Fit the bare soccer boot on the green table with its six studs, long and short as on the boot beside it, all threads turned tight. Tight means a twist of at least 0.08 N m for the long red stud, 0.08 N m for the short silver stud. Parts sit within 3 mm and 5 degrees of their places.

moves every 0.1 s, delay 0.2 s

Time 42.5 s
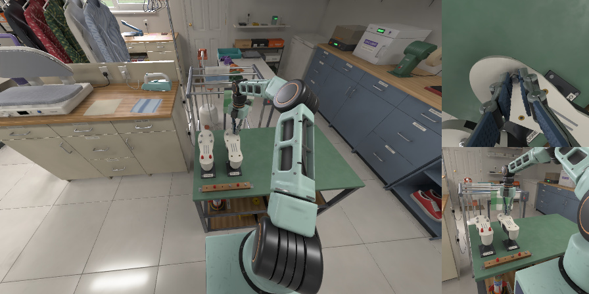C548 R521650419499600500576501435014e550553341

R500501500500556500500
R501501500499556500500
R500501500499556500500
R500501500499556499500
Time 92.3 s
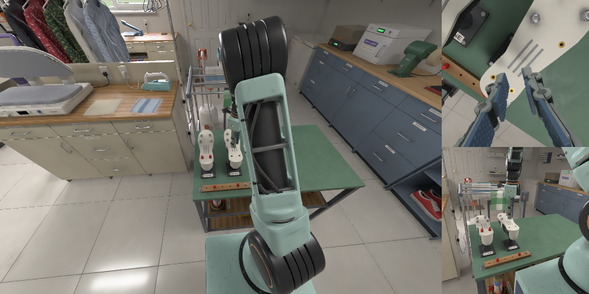C548 R518640382499600501541500591024e510519314

R520500454499448500500
R520506456499447500500
R519515459499448500500
R515527467499448500500
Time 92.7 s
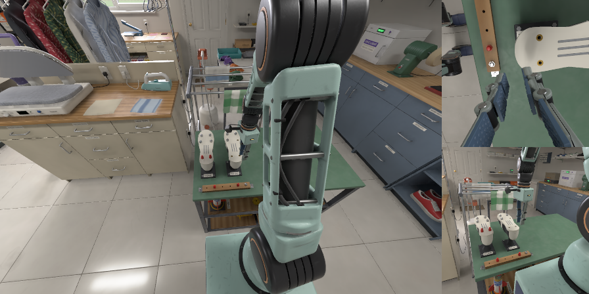C548 R527641363499600501465499594024e521509302

R510539478499448500500
R505545488500448500500
R503546494500447500500
R501538497500458500500
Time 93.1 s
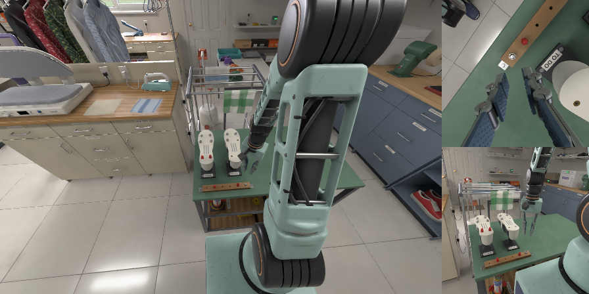C548 R533654350499600500410499543024e529508302

R500527500500475500500
R500515501500489500500
R500505500
hold
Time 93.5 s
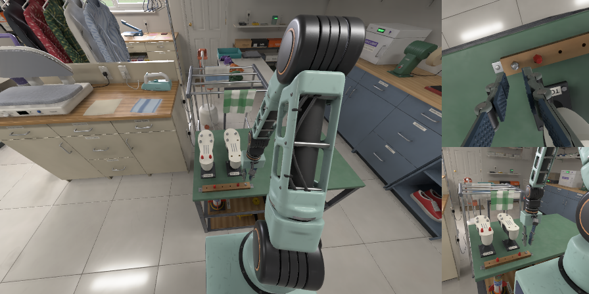C548 R533669349499600499400499492024e535517315

hold
R500502500
R500509500
R500518500500500499500
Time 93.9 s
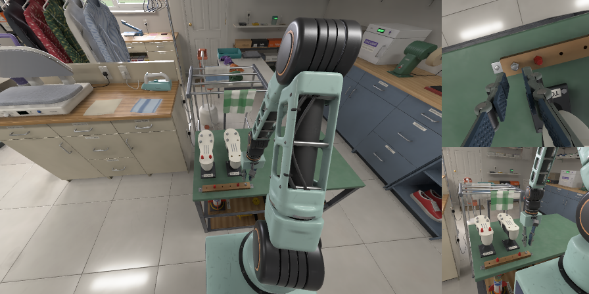C548 R533669349499600499400499491024e535518316

R500526500
R500530500
R501524500
R501515500
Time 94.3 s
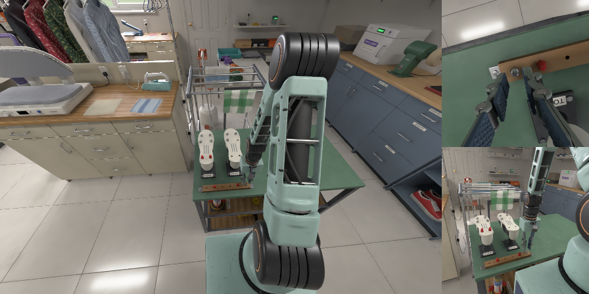C548 R533678349500600499400500491024e534523322

R500507500
hold
hold
R500500500501500500476
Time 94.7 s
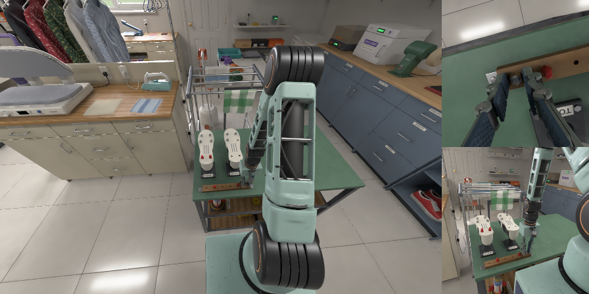C548 R533684349500600499400500491024e534529327

hold
hold
hold
hold
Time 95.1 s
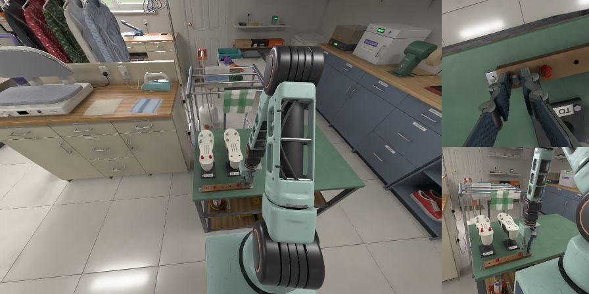C548 R533684349500600500400500491015e534529328

hold
hold
hold
R500494500
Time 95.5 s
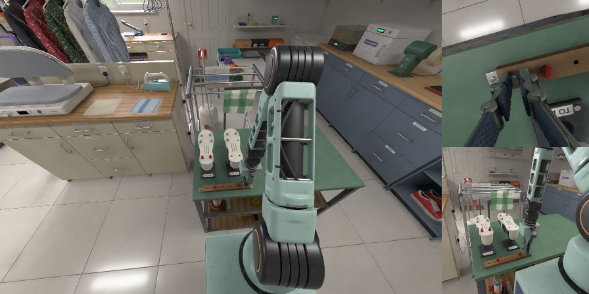C548 R533684349500600500400500491014e534529327

R500486500500498500500
R500475500500488500500
R500466500500475500500
R500457500499464500500
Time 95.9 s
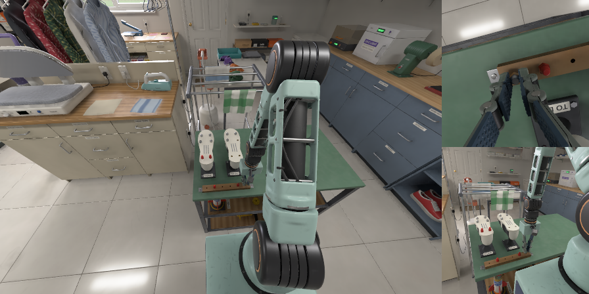C548 R533680349500600500401500488014e534526325

R499452501499457500500
R499450505499453500500
R499450509499452500500
R498454518499452501500
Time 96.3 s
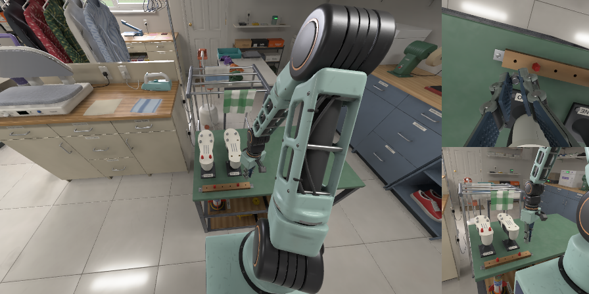C548 R533660350500600500423500437014e539514311

R496460527500452501500
R493472539500452501500
R491485546500452500500
R491495551500452500500
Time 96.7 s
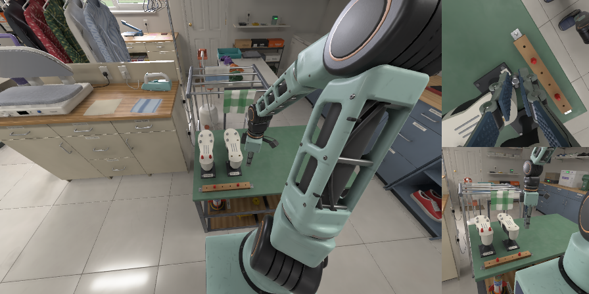C548 R532641359500600500484500401014e544508299

R492499552500452500500
R492500552501452501500
R491501551501452501500
R492501548501452500500
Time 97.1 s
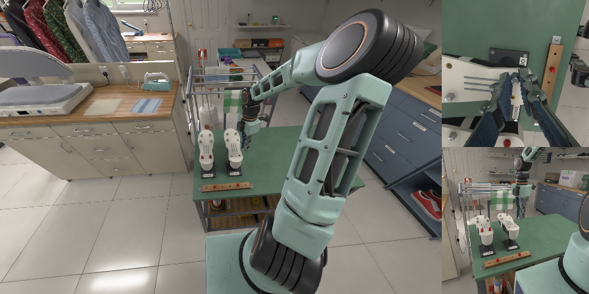C548 R528639380500600499553499415014e551517311

R492501544501452500500
R494500535501452500500
R496501523501456500500e509523515
R498502513501473501500e507515508
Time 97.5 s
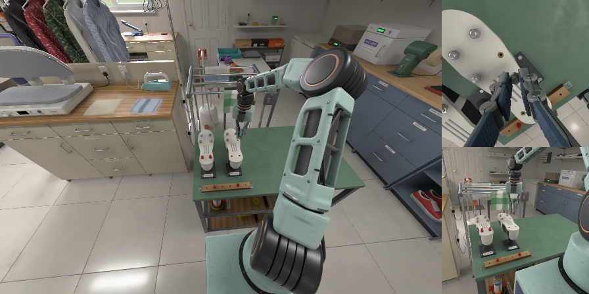C548 R525639400500600499596500471014e556532325

R500504506501490501500e502507504
R499503503e500503502
R499502502
hold
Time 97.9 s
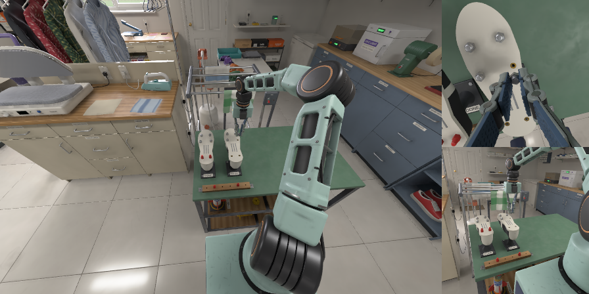C548 R524640405499600500600501505014e558539330

R500501500
hold
hold
R500508501
R499516501
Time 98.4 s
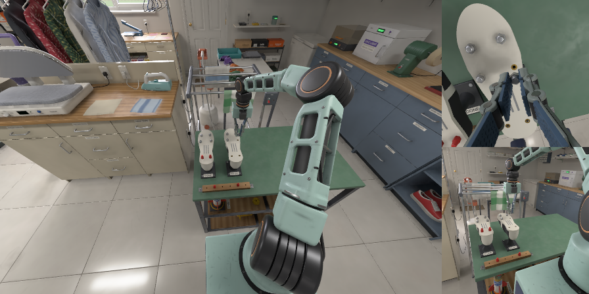C548 R524640406499600500600501504014e558540330

R499519502
R499516501
R499511500
R500506500
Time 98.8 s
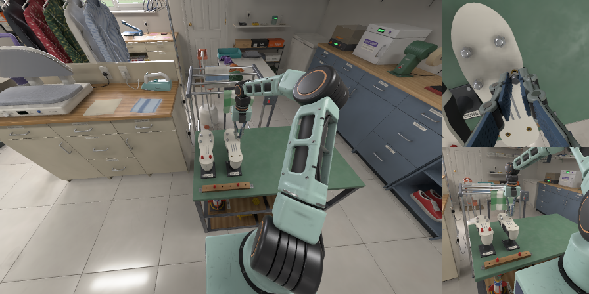C548 R524647406499600500600501504014e558542332

R500504500
R500504500
R500503500
hold
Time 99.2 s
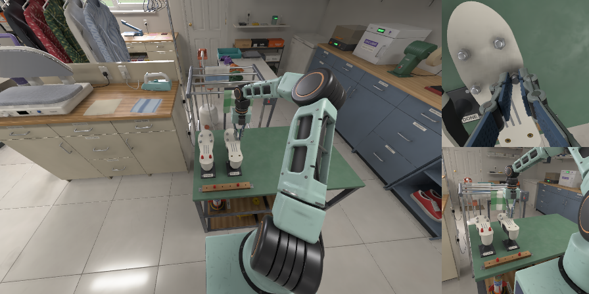C548 R523650406499600500600501504014e558544333

hold
R500501500500524500500
R500501500500547500500
R500501500500555499500
R500501500500555500500
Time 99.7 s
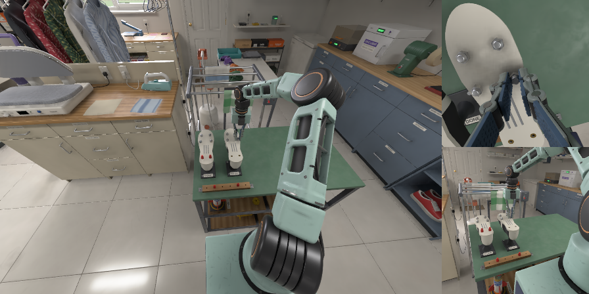C548 R523650406499600500600501491014e557543333

R500501500500555500500
R500501500499556500500
R500501500499557500500
R500501500500556499500
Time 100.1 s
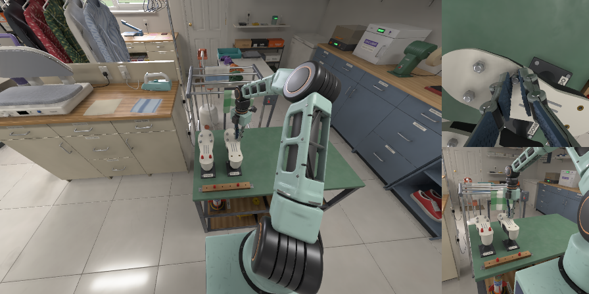C548 R523650406499600500561501421014e550539333

R500501500500556499500
R500500500500556500500e487496500
R500500500500557500500
R500500500499557500500
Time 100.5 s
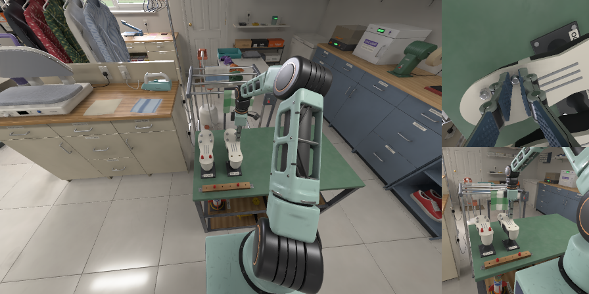C548 R523650406499600500482500402014e543536332

R500500500499555500500
R500500500500555500500
R500500500500556500500
R500500500500556500500
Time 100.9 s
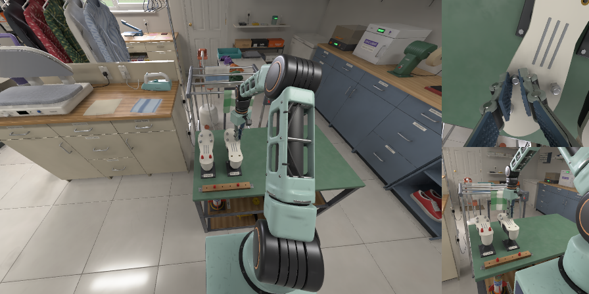C548 R523650406499600500415499448014e537535332

R500500500500556500500
R500500500500556500500
R500499500500556500500
R500499500500556500500
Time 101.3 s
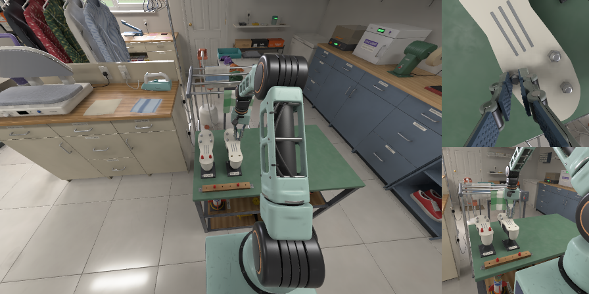C548 R523650406499600500404499529014e529534332

R500499500500556500500
R500499500500556500500
R500499500500556500500
R500499501500556500500
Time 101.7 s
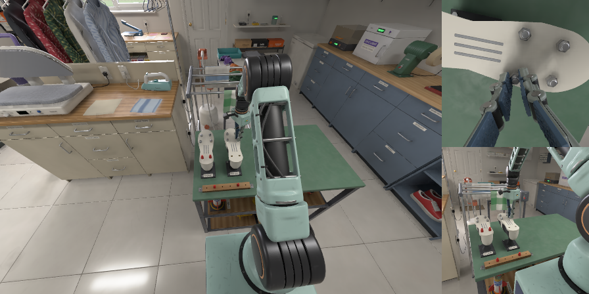C548 R523650406499600500457500590014e522534331

R500499501500556500500
R500499501500556500500
R500498501500556500500
R500498501500556500500
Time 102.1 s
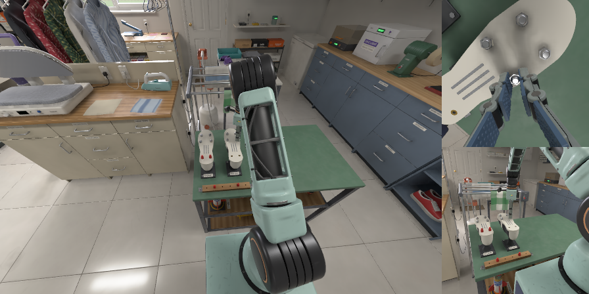C548 R523650406499600500539500592014e515535331

R500498501500556500500
R500498501500552500500e488504500
R500498501500533500500
hold
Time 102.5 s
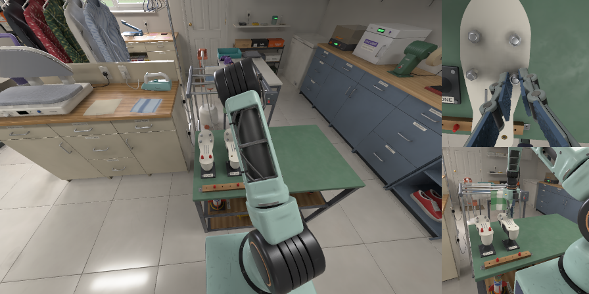C548 R523650406499600500595501533014e508537331

hold
hold
R500500500500500500500
hold
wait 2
